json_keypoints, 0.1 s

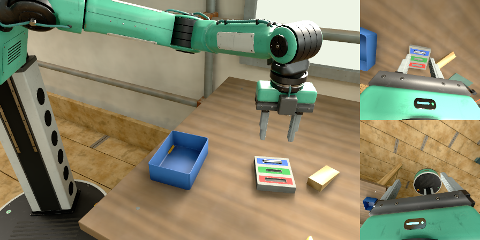R 646 39 1132, 0 0 -100, 0 -100 0, 110. L 333 803 943, 0 0 -100, 21 98 0, 50. Camera 832 563 1313, -84 4 -54, 6 100 -2
{"right": {"points": [646.5, 39.6, 1252.4, 646.2, 104.4, 1132.3, 646.1, -25.6, 1132.5]}, "left": {"points": [333.0, 802.3, 1063.4, 340.3, 836.7, 943.5, 325.6, 768.4, 943.3]}}

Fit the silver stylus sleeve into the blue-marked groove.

{"right": {"points": [646.4, 39.6, 1252.3, 646.3, 104.5, 1132.2, 646.2, -25.5, 1132.3]}, "left": {"points": [333.7, 802.2, 1079.5, 340.7, 836.5, 959.5, 326.0, 768.3, 959.5]}}
